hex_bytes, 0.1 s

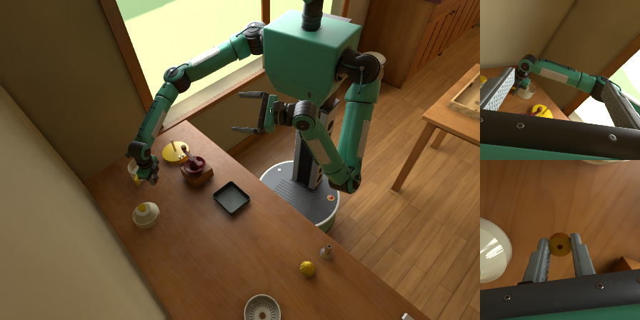R -486 1052 811, -1 100 1, 27 -1 96, 26. L -50 605 728, -96 7 27, 22 -41 88, 110. Base. Camera 1126, -6 76 65, 100 8 0

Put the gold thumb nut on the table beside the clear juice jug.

7FB80189E7F77F08BEDCC800800800800800800000800800800
